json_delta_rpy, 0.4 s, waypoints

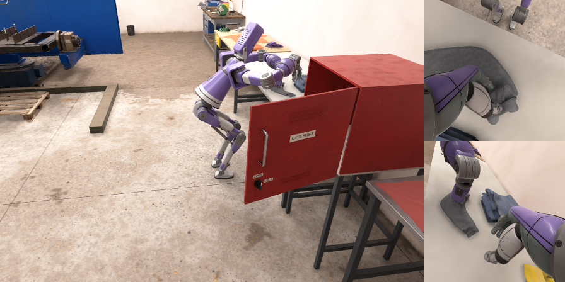R 510 -245 993, 6 7 -100, 64 76 9, 42, tips 15 18 125, 21 75 125, 4 75 126, -12 76 122. L 523 107 838, 43 73 -53, 28 45 85, 14, tips 15 -32 124, 21 -61 125, 4 -61 125, -12 -62 122. Base. Camera -467 -2408 1742, 13 86 -50, 99 -15 0

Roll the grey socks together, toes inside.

{"right": {"grip": 0.44, "thumb": {"thumb_x": 0.1, "thumb_y": -0.2, "thumb_z": 0.0}, "index": {"index_x": 0.0, "index_y": -0.4, "index_z": 0.0}, "middle": {"middle_x": 0.0, "middle_y": 0.1, "middle_z": 0.0}, "ring": {"ring_x": 0.0, "ring_y": -0.3, "ring_z": -0.1}}, "left": {"position": {"x": -4.4, "y": -8.4, "z": 1.0}, "grip": 0.21, "thumb": {"thumb_x": 0.1, "thumb_y": 3.1, "thumb_z": 0.0}, "index": {"index_x": 0.0, "index_y": -2.6, "index_z": 0.1}, "middle": {"middle_x": 0.0, "middle_y": -2.8, "middle_z": 0.2}, "ring": {"ring_x": 0.0, "ring_y": -2.7, "ring_z": 0.0}}, "base": {"forward": 0.1, "left": 0.0, "turn_left": 0.0}}
